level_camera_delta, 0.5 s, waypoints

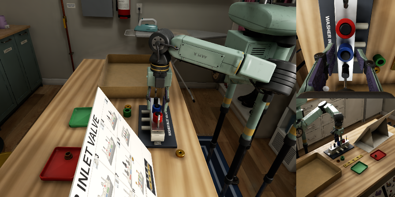R 50 403 614, 0 100 0, -100 0 -2, 46. Base. Camera 1383, 2 52 85, 100 -4 0

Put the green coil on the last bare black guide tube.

R452468524500500500500
